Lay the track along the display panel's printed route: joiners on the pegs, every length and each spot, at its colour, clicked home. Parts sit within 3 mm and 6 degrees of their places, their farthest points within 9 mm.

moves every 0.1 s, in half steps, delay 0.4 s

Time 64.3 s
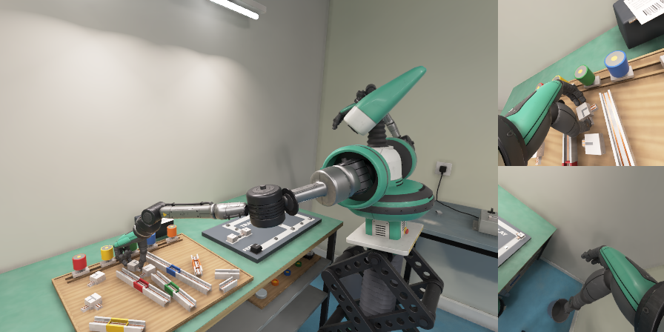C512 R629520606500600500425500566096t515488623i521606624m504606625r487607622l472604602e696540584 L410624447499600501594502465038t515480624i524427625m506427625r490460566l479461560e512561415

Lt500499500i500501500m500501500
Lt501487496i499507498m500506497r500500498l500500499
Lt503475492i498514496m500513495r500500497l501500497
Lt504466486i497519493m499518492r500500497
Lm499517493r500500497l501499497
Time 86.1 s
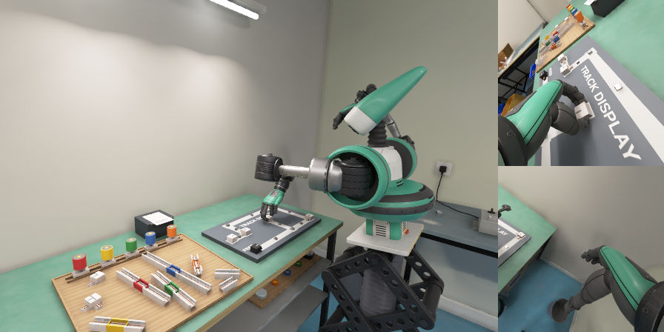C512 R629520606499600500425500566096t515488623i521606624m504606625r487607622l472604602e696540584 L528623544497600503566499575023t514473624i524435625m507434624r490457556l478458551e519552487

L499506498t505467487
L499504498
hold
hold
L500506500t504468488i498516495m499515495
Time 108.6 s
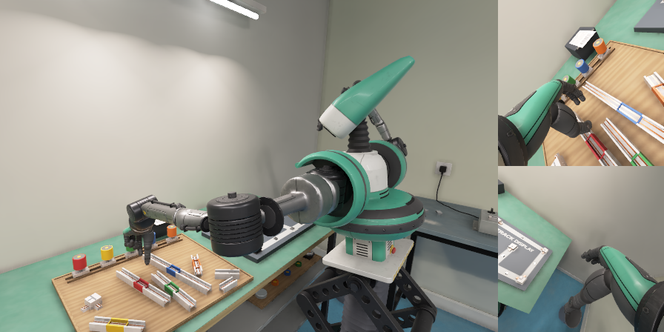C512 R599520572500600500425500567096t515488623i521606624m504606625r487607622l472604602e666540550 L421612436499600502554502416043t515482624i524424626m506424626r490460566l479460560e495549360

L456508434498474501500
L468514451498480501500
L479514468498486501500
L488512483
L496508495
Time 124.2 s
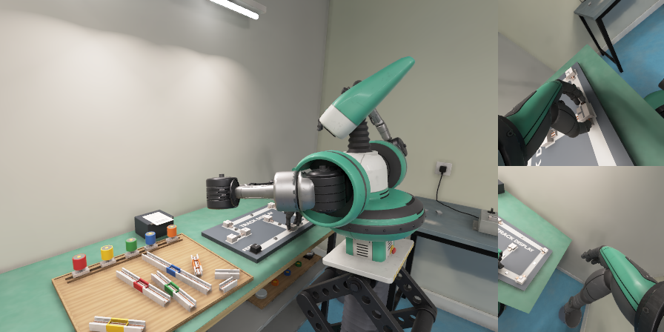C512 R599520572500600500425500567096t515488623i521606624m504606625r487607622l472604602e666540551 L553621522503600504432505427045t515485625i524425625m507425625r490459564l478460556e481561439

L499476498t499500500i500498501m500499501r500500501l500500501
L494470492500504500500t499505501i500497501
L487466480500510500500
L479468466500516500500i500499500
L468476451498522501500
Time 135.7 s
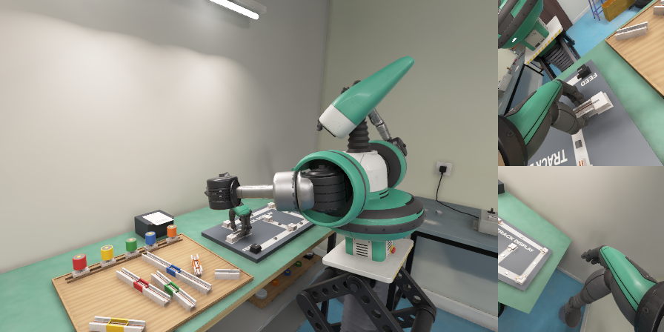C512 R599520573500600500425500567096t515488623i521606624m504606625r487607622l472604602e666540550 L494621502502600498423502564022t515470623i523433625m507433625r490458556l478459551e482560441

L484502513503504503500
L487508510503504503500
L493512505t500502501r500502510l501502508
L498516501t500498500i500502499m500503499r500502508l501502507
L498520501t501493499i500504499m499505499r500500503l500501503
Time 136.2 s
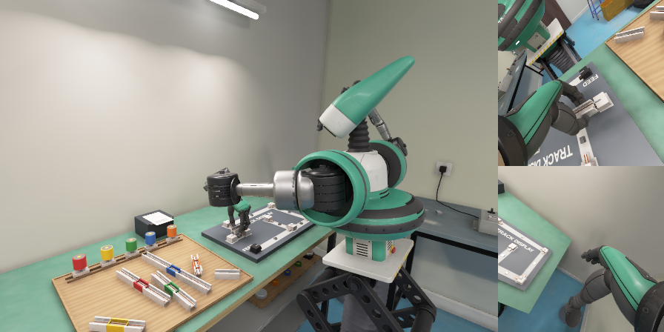C512 R599520573500600500425500567096t515488623i521606624m504606625r487607622l472604602e666540550 L492617503501600500424501565023t515470623i523433625m507432625r490458556l478459551e482558442

L496522502t500503501i500499500m500499500r500500502l500500502
L496524502i500498501m500497501
L496530502t500506502i500498501r500500502
L495530504t500503501m500498501r500500501l500500501
L493532505t500501500i501498501r500500501
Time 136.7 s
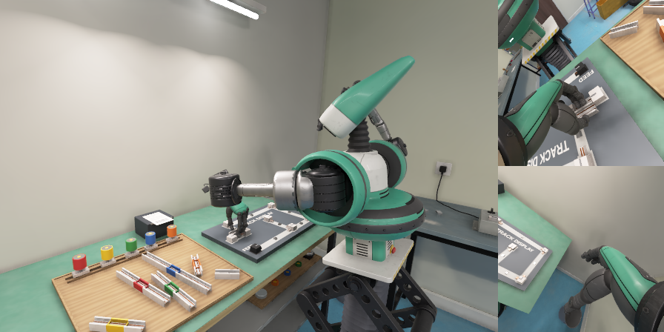C512 R599520573500600500425500567096t515488623i521606624m504606625r487607622l472604602e666540550 L490620505500600501425499566020t515469623i523434624m506434624r490460564l479461557e483560443

L492532506t500499500i501497502
Lm500497502
Li501497503
Lm500497502
Li501496502
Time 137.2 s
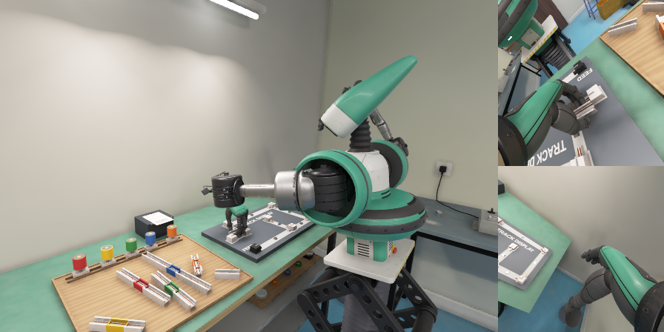C512 R600520572499600500425499567096t515488623i521606624m504606625r487607622l472604602e667540550 L490622505500600501425500566027t515475625i523434624m506434624r490460566l479461559e485561445

hold
L494536501m500496502
L494538501i501495502
L494540501
hold
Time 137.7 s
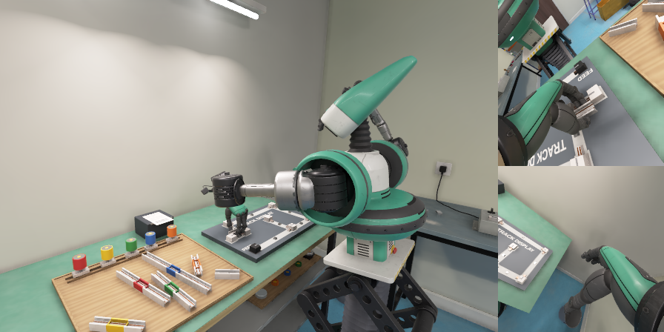C512 R600520572499600500425500567096t515488623i521606624m504606625r487607622l472604602e666540550 L490622506501600500425501566026t515474625i523434625m506433625r490460566l479461559e485561446

Li501494503
Lm501495502
Li502493502
hold
Lm500495501
Li502493502
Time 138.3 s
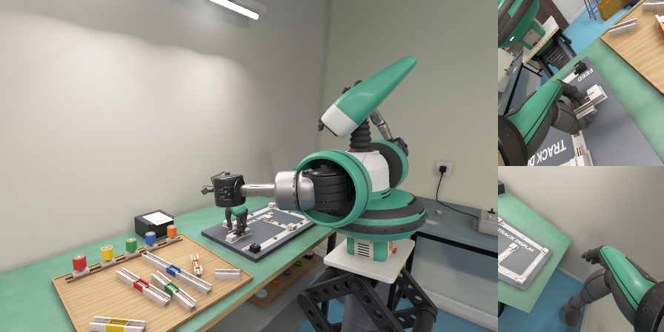C512 R600520572499600500425499567096t515488623i521606624m504606625r487607622l472604602e666540550 L490622506501600500425501566026t515474625i523434625m506433625r490460566l479461559e485561446

Li502492502
hold
hold
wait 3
Li501493503
hold
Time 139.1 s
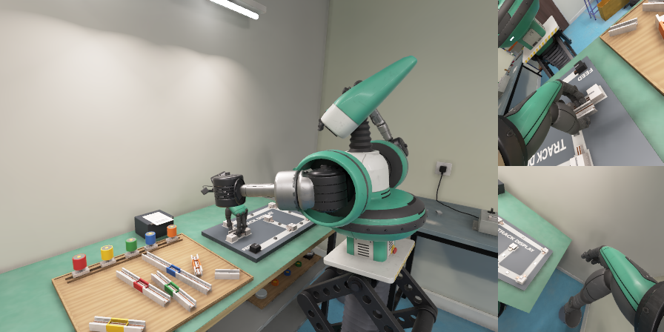C512 R600520572499600500425499567096t515488623i521606624m504606625r487607622l472604602e666540550 L490622506501600500425501566027t515474625i524432625m506432625r490460566l479461559e485561446

hold
L495542498m500497501
Li502493502m500498501
hold
hold
hold
Lm500499501
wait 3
Lm500499500
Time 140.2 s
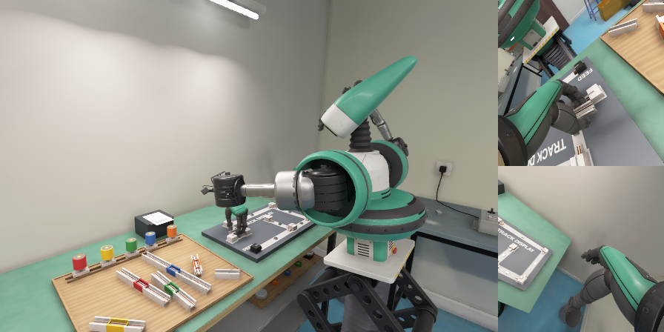C512 R600520572499600500425499567096t515488623i521606624m504606625r487607622l472604602e666540550 L490622506501600500425501566028t515474625i523432626m506431626r490460566l479461559e485561446

hold
Lm500499500
Lm500501500
Li503494502
hold
Li503494501
Li502494501
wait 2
Lm500499500
hold
Li501494503
hold
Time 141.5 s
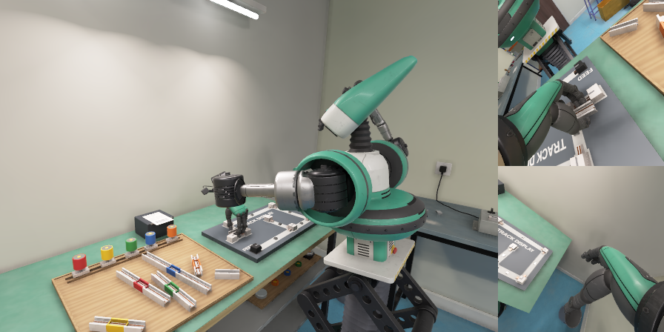C512 R600520572499600500425499567096t515488623i521606624m504606625r487607622l472604602e666540550 L490622506501600500425501566027t515474625i524432624m506433625r490460566l479461559e485561446

hold
hold
hold
hold
hold
Li502492503
hold
hold
hold
hold
Li502491503
hold
hold
Li502490502
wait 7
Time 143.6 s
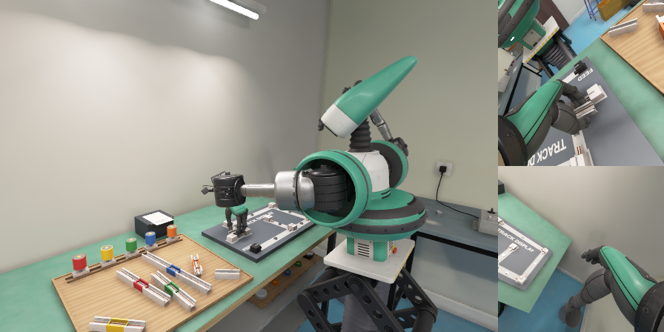C512 R600520572499600500425499567096t515488623i521606624m504606625r487607622l472604602e666540550 L490622506501600500425501566027t515474625i524432626m506432625r490460566l479461559e485561446

L493534499
L496526500
L496518500
L497510499503502503500i502493501
L499506498e495492493
L501504497t500496500i501504500m500503500
Lt500494500i500509499m500505500
L499504498t500494500i499510499m500505500
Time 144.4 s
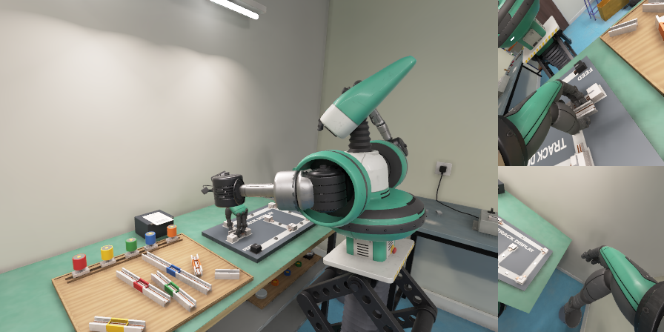C512 R599520572499600500425500567096t515488623i521606624m504606625r487607622l472604602e666540550 L490621506501600500425501566029t515474625i524430626m506432625r490460566l479461559e485561446

Lt500498500i499506499
Lt501487496i498507498m500505498r500500499l500500499
Lt503475491i498512496m499510495r500500497l500500497
Lt503473489i498513495m499511494l501500497
Lt503475490i498514495m499512495r500500497
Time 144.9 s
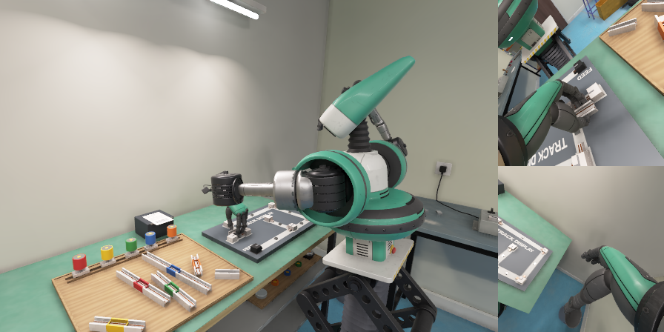C512 R599520572499600500425500567096t515488623i521606624m504606625r487607622l472604602e666540550 L490622506500600501426499567021t515471625i525435626m506435626r490460566l479461559e484560445

Lt503476491r500500497l501499498
Lt503473490i498516495m500513495l500500498
Lt503472489m500514495r500500497l500500498
Lt503473489i498515495m500513495r500500497l500500498
L500498500t503475490i497514495m499512495l500499498
L500494500t503476491i497513496m499511495r500499498l500499498
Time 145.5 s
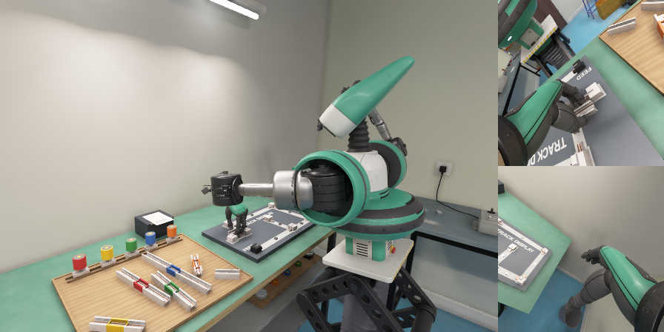C512 R599520573500600500425500567096t515488623i521606624m504606625r487607622l472604602e666540550 L489622506500600501426499567018t515469624i524436626m506436625r490460562l479460556e484560445

L500486500t502478492i498512496r500499498l500499498
L500476500m500510496
L503470497503500501500r499499499l500499499
L506468493505500502500
L511472486511500504500r499499499
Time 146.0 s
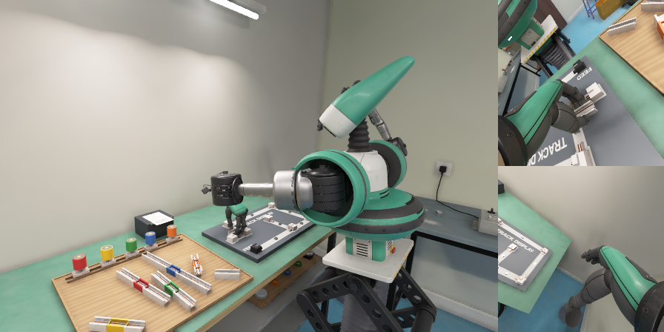C512 R599520573500600500425500567096t515488623i521606624m504606625r487607622l472604602e666540550 L490621506500600501426499567018t515469624i524436626m506436625r490460558l479460553e484559445

L519480479516500506500
L524490474519500509500
L524498474521500508500
L520504480516500506500
L510506489t502479493i498511497r500499500
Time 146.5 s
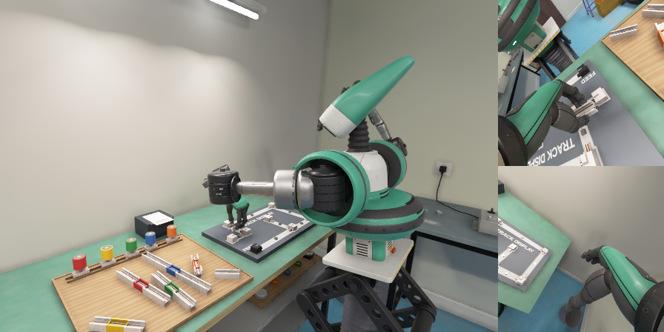C512 R599520573500600500425500567096t515488623i521606624m504606625r487607622l472604602e666540550 L491614505498600505426495567018t515469624i524436626m506436625r490458556l478458551e482557441

L503506497503500501500
hold
hold
L501498497499500498500
Lt502480493
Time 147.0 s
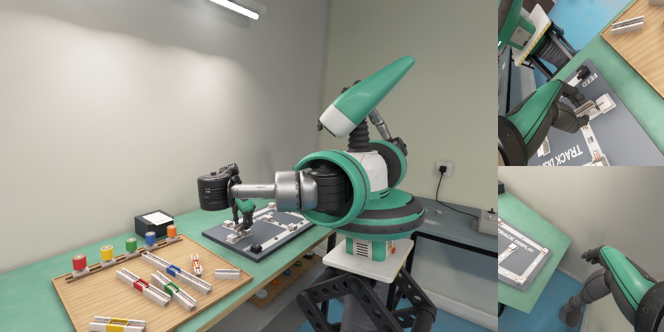C512 R599520572500600500425500567096t515488623i521606624m504606625r487607622l472604602e666540550 L495614500491598519426481565018t515469624i524436626m506436625r490458556l478458551e477556429

Lm500509496
Lt502480494
L501500497502498499500
L502500495503496497500t503479493m499510496
L502506495504496494500
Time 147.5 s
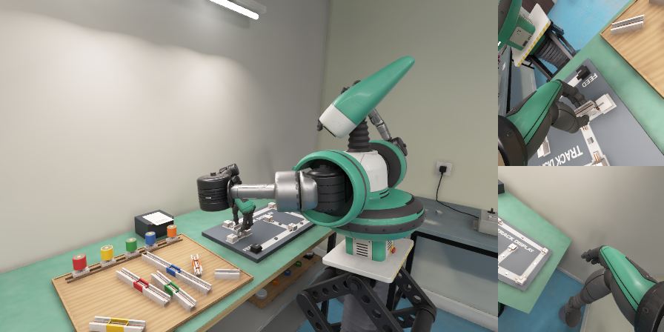C512 R599520573500600500425500567096t515488623i521606624m504606625r487607622l472604602e666540550 L495614500492598519426481565018t515469624i524436626m506436625r490457556l478458551e477557428

L501512497505498496500e497502488
L498512496e498502490
L496506495502500499500e498498494
L498504496t502480494i498510497
L499506498498500501500
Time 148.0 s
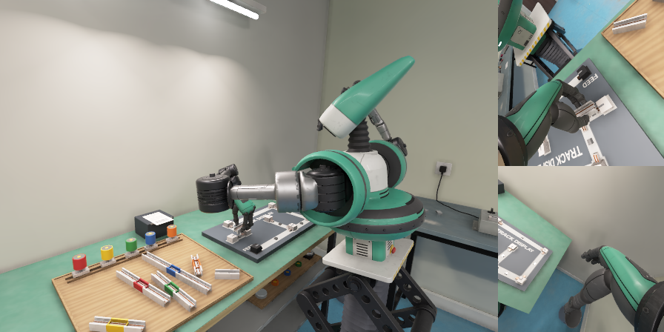C512 R599520573500600500425500567096t515488623i521606624m504606625r487607622l472604602e666540550 L496614500494598521425482563018t515470624i524437626m506436625r490457556l478458551e477557427

L500510500493500505500
L502514504489500509500
L504516505486500513500
L502516506484500513500
L497512508487500506500
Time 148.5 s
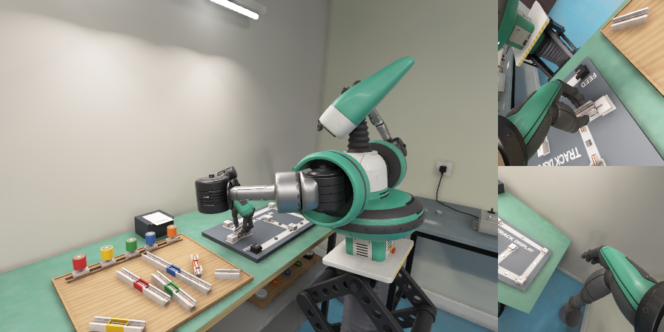C512 R599520573500600500425500567096t515488623i521606624m504606625r487607622l472604602e666540551 L495616499494597522424481563018t514470625i524436626m506436625r490457556l478458551e477557425

L491508510489500494500
L491508508487500484500t503481494i499510497m500509497
L492506508486500482500
L495504504488500488500
hold
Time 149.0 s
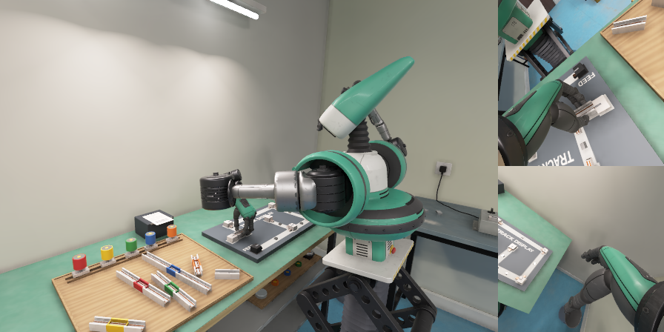C512 R599520573500600500425500567096t515488623i521606624m504606625r487607622l472604602e666540551 L495620500487598511426483565018t514470625i523436626m506436625r490457556l478458551e479558433

L498502501500500500500t502482494i499509497
hold
hold
Lt501491498i499505499m500505499
Lt500501500i499500500m500501500
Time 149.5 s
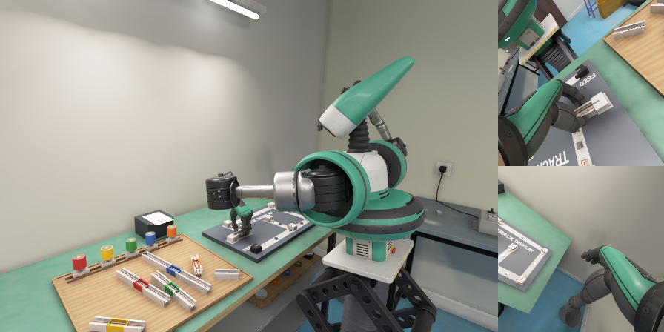C512 R599520573500600500425500567096t515488623i521606624m504606625r487607622l472604602e666540550 L495621501498600501425498566018t515469625i524436626m506436625r490457556l478458551e481560439

Li500499500m500499500
Lt500501500i500498500m500498500
Lt500502500i500498500m500498500
Lt500503500i500498500m500498500
Lt500505500i500495500m500495500r500501502l500501503
Li500497500r500502506
Lt501502500m500498500l501502506
